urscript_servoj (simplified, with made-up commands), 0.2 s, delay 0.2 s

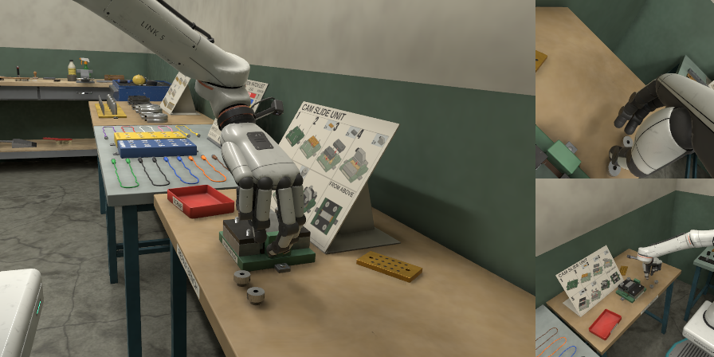R joints -18 9 112 -63 79 89, 560 26 90, 0 0 -100, 29 -96 0, 30, tips 21 40 177, 34 92 179, 9 92 178, -14 57 91, -31 56 81. Torso joints 457. Base. Camera 316 -655 389, 32 91 -26, 95 -32 4
servoj([-0.3223, 0.1550, 1.9617, -1.1049, 1.3708, 1.5544])
rq_move(198)
set_thumb([0.021, 0.040, 0.177])
set_index([0.034, 0.092, 0.179])
set_middle([0.009, 0.092, 0.178])
set_ring([-0.014, 0.057, 0.091])
set_little([-0.031, 0.056, 0.081])
set_torso([0.457])
set_base([0.000, 0.000, 0.0000])

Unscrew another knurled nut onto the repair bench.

servoj([-0.3934, 0.3002, 1.6952, -1.1198, 1.5591, 1.4735])
set_thumb([0.021, 0.041, 0.176])
set_ring([-0.014, 0.057, 0.093])
set_little([-0.030, 0.056, 0.084])
set_base([0.000, 0.000, 0.0001])
